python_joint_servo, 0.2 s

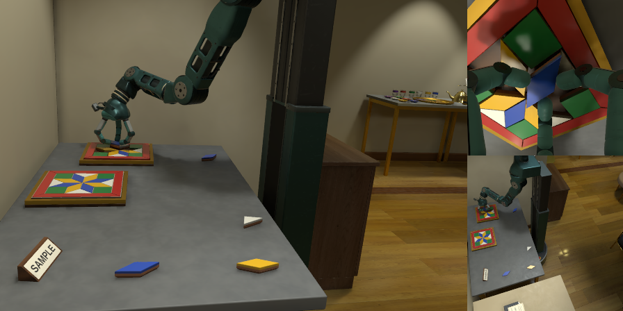R joints 54 24 76 38 -87 108, 402 -324 33, 0 0 -100, -94 -35 0, 32, tips 0 -27 137, 20 11 136, -20 12 136. Torso joints 722. Base. Camera 420 1167 419, -28 -92 -27, -96 27 7
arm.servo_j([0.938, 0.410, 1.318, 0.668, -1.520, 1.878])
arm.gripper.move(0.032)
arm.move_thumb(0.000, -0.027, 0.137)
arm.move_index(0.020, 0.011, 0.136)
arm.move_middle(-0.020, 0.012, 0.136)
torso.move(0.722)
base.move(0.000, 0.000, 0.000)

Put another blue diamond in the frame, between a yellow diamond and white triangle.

arm.servo_j([0.939, 0.406, 1.308, 0.666, -1.500, 1.880])
arm.gripper.move(0.017)
arm.move_thumb(0.000, -0.020, 0.133)
arm.move_index(0.015, 0.005, 0.132)
arm.move_middle(-0.016, 0.005, 0.132)
